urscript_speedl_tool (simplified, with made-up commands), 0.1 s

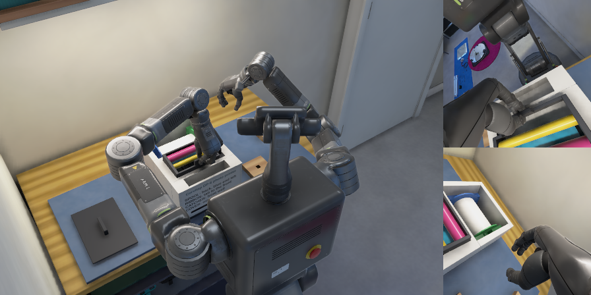R 20 945 1236, -1 100 3, -83 -2 55, 32, tips 15 23 124, 24 71 126, 7 70 126, -10 40 66, -22 39 60. L -77 1012 1029, -19 96 21, -61 -28 74, 3, tips 15 -34 125, 23 -51 126, 6 -54 125, -10 -43 56, -22 -42 51. Base. Camera 1222, -1 68 73, 100 1 0

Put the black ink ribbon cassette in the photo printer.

right: speedl(in_tool([0.000, 0.000, 0.000, 0.00, 0.00, 0.00]), a=5)
right: rq_move(170)
right: set_thumb([0.000, 0.000, 0.000])
right: set_index([0.000, 0.000, 0.000])
right: set_middle([0.000, 0.000, 0.000])
right: set_ring([0.000, 0.000, 0.000])
right: set_little([0.000, 0.000, 0.000])
left: speedl(in_tool([-0.003, 0.008, 0.028, 0.22, 0.08, 0.01]), a=5)
left: rq_move(255)
left: set_thumb([0.000, 0.000, 0.000])
left: set_index([0.000, 0.000, 0.000])
left: set_middle([0.000, 0.000, 0.000])
left: set_ring([0.000, 0.000, 0.000])
left: set_little([0.000, 0.000, 0.000])
set_base([0.000, 0.000, 0.00])
